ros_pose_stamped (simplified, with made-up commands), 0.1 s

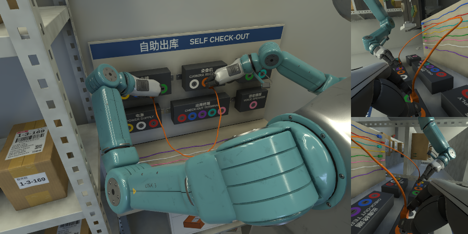R 589 2 277, 75 15 -64, -13 99 9, 4, tips 15 34 124, 15 60 126, 7 45 63. L 608 227 278, 75 -30 -59, 32 94 -6, 4, tips 15 -33 125, 16 -59 125, 7 -45 63. Base. Camera -62 400 625, 78 -30 -54, -38 -93 -2
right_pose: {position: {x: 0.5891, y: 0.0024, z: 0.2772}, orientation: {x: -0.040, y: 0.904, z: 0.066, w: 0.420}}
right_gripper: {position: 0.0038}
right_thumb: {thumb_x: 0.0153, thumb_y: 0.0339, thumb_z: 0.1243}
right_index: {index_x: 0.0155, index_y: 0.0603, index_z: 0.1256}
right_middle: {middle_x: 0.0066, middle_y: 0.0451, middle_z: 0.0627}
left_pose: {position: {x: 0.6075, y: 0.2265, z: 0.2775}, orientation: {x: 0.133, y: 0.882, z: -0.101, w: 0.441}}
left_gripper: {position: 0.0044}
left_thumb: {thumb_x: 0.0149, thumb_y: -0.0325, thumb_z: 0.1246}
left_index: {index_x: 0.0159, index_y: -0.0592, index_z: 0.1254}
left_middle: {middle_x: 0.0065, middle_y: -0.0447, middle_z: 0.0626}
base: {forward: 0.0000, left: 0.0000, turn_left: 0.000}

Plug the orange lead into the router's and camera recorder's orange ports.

right_pose: {position: {x: 0.5941, y: 0.0027, z: 0.2779}, orientation: {x: -0.040, y: 0.904, z: 0.066, w: 0.420}}
right_gripper: {position: 0.0000}
right_thumb: {thumb_x: 0.0170, thumb_y: 0.0445, thumb_z: 0.1212}
right_index: {index_x: 0.0169, index_y: 0.0503, index_z: 0.1225}
left_pose: {position: {x: 0.6123, y: 0.2261, z: 0.2782}, orientation: {x: 0.132, y: 0.882, z: -0.100, w: 0.442}}
left_gripper: {position: 0.0000}
left_thumb: {thumb_x: 0.0166, thumb_y: -0.0423, thumb_z: 0.1221}
left_index: {index_x: 0.0168, index_y: -0.0509, index_z: 0.1233}
left_middle: {middle_x: 0.0065, middle_y: -0.0448, middle_z: 0.0626}
base: {forward: -0.0002, left: 0.0002, turn_left: 0.000}
